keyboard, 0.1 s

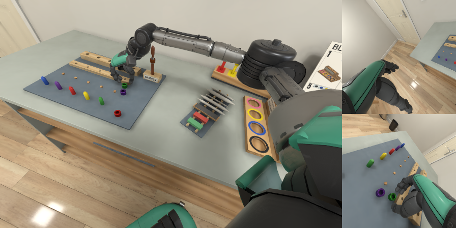R -152 360 472, 3 99 13, -99 1 17, 31, tips 15 24 124, 24 70 125, 6 70 125, -10 40 66, -22 39 60. L -451 -83 95, 0 100 0, 76 0 -65, 96, tips 15 12 123, 21 -106 124, 4 -106 125, -13 -107 122, -28 -104 102. Base. Head -32 39. Camera 1207, 9 76 64, 99 -12 0

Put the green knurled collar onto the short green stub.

R> a1 r1 x1
